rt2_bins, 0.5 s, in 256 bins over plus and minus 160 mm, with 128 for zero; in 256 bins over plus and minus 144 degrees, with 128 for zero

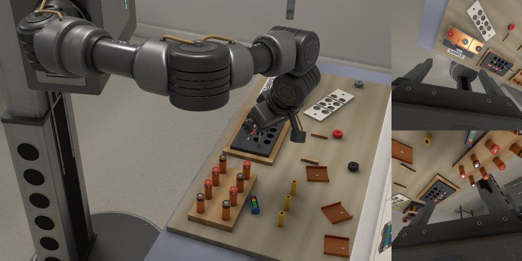R 501 -178 170, -31 35 -88, -71 -70 -3, 110. L 547 271 277, 0 0 -100, 0 -100 0, 110. Base. Camera 526 -1225 949, -13 79 -60, 99 16 -1

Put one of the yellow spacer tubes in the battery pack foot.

0 178 115 150 115 116 140 0 128 128 128 128 128 128 0 128 128 128
